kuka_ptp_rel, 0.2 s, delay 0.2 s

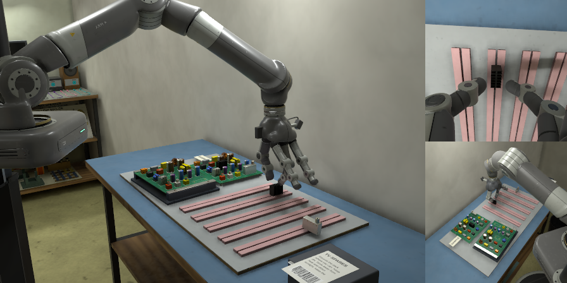R joints -40 59 -38 80 22 62 32, 685 178 876, 2 -3 -100, 56 -83 3, 29, tips 0 -28 176, 30 123 159, 0 25 178, -30 124 157. Torso joints 800. Base. Camera 580 -984 1301, -6 96 -27, 100 5 -3

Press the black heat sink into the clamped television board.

PTP_REL {A1 0.21, A2 0.41, A3 0.26, A4 -0.02, A5 0.35, A6 -0.53, A7 -0.01}
GRIP(29.0)
